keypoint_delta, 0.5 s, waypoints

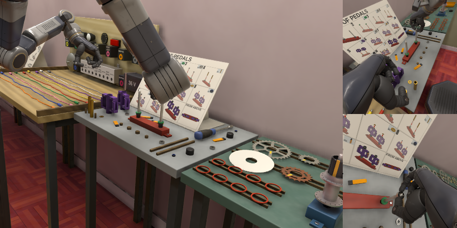R -6 269 992, 2 100 -1, 93 -1 37, 7, tips 18 31 107, 18 61 108, 7 45 63, -10 43 56, -22 42 51. L -323 202 1154, 4 88 -47, -100 0 -9, 18, tips 17 -24 106, 17 -70 108, 6 -43 75, -10 -40 66, -21 -39 60. Base. Camera 390, 3 30 95, 100 -9 0

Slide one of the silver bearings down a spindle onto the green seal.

R509529481489496543476497538t500507497i502492495m500500500r500500500l500500500 L500500500496500499505500500t500500500i500500500m500500500r500500500l500500500 B500500500
